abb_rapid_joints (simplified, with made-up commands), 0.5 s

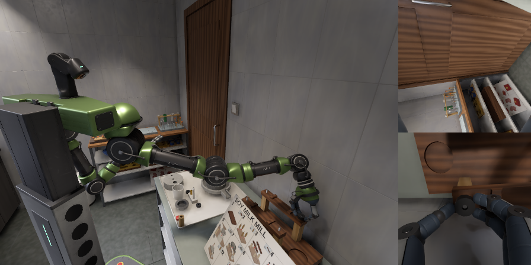R joints 61 64 37 -35 -82 -117, 379 -892 175, 0 0 -100, 57 82 0, 24, tips 0 -22 144, 12 20 147, -12 18 146. L joints -18 5 127 -2 -101 -2, 598 58 191, 90 -28 -33, -30 14 -94, 126, tips 0 103 127, 12 -102 129, -12 -102 129. Torso joints 558. Base. Camera -381 -786 805, 83 43 -36, 46 -89 -1
T_ROB_R: MoveAbsJ [61.2,64.3,36.8,-35.4,-82.2,-117.4], v10, fine, tool0;
T_ROB_R: g_MoveTo 23.8;
T_ROB_R: Set_thumb [0.0,-22.0,144.5];
T_ROB_R: Set_index [11.5,20.0,146.6];
T_ROB_R: Set_middle [-11.5,17.7,145.8];
T_ROB_L: MoveAbsJ [-17.7,5.4,126.8,-1.5,-101.1,-1.9], v10, fine, tool0;
T_ROB_L: g_MoveTo 126.1;
T_ROB_L: Set_thumb [0.0,102.8,126.9];
T_ROB_L: Set_index [11.5,-102.1,128.8];
T_ROB_L: Set_middle [-11.5,-102.1,128.8];
Set_torso [558.2];
Set_base [0.0,0.0,0.0];

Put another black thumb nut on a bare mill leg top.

T_ROB_R: MoveAbsJ [64.1,55.4,54.5,-13.5,-72.0,-159.9], v200, fine, tool0;
T_ROB_R: g_MoveTo 22.9;
T_ROB_R: Set_thumb [0.0,-20.2,144.4];
T_ROB_R: Set_index [11.5,20.5,146.3];
T_ROB_R: Set_middle [-11.5,18.8,145.6];
T_ROB_L: MoveAbsJ [-17.7,5.4,126.6,-1.5,-101.0,-1.9], v10, fine, tool0;
T_ROB_L: Set_thumb [0.0,102.8,127.1];
T_ROB_L: Set_index [11.5,-102.4,128.6];
T_ROB_L: Set_middle [-11.5,-102.4,128.6];
Set_base [-0.1,-0.1,0.0];
